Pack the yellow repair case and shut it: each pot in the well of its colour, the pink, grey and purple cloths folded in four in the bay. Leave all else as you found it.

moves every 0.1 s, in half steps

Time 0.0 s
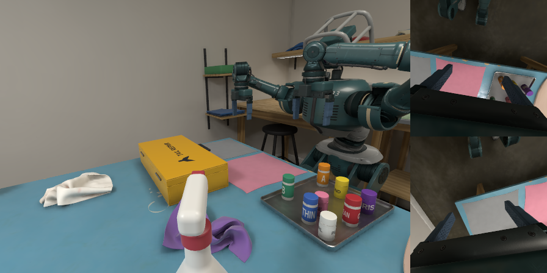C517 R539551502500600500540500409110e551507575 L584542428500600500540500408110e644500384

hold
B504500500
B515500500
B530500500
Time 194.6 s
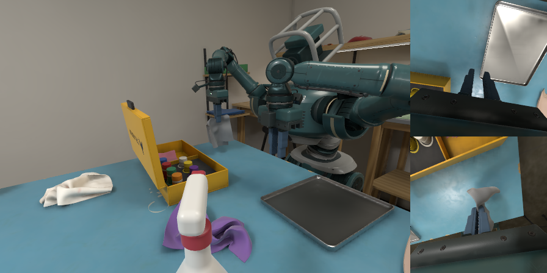C517 R508547468500600500463500593003e523480541 L544554388500600500541500409020e611511356

R493500504500536500500e493508504
R493500504500536500500e497504503
R493498504500538500500e502498501
R493498504500538500500e499500502
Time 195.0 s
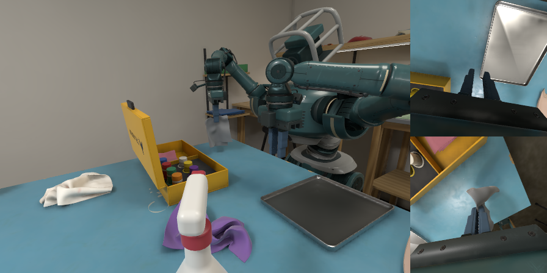C517 R506547469500600500493500600003e523481542 L544554388500600500541500409020e611511356

R493500504500536500500e493506504
R491500504500536500500e497504503
R491500506500538500500e502498501
R493500506500538500500e499502502
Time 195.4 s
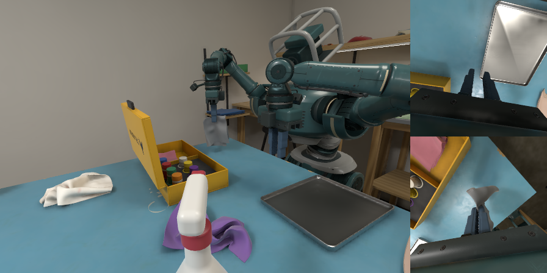C517 R505547470500600500517500599003e522481543 L544554388500600500541500409020e611511356

R495500503500536500500e493508504
R493500504500536500500
R493500504500538500500
R493500504500538500500e499502502
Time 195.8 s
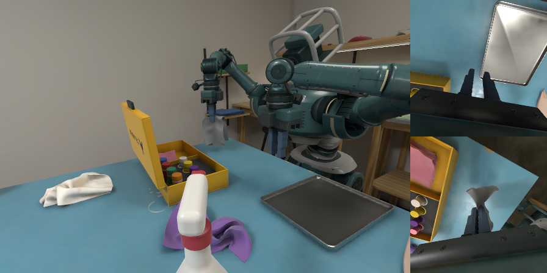C517 R503547471500600500547500588003e522482543 L544554388500600500541500409020e611511356

R493500504500536500500e491508504
R491500504500536500500e495506503
R493500504500538500500
R493500504500538500500e500502502 L500500500
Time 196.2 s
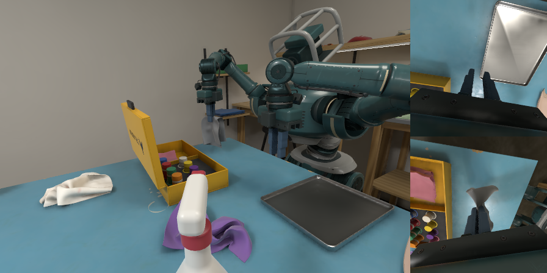C517 R501547472500600500569500572003e521482544 L544554388500600500541500409020e611512356

R493500504500534500500e493508506
R493500504500530500500e495506503
R495500503500526500500
R497500503500522500500
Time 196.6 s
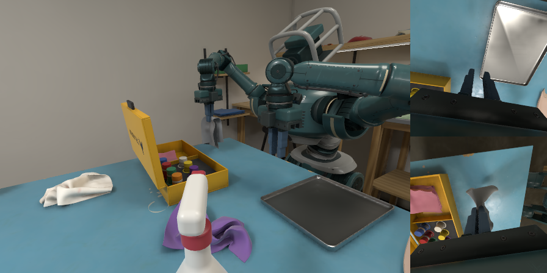C517 R500547473500600500584500554003e521483545 L544554388500600500541500409020e611511356

R497500503500516500500
R497500503500512500500
R498500500500508500500
hold
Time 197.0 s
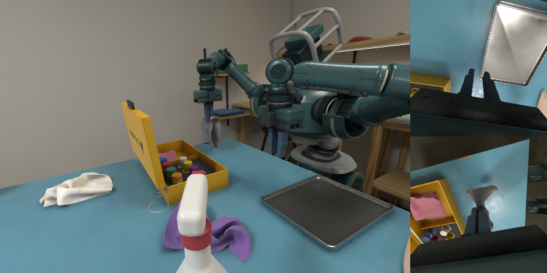C517 R499547473500600500589500546003e521483545 L544554388500600500541500409020e611511356

hold
hold
hold
hold
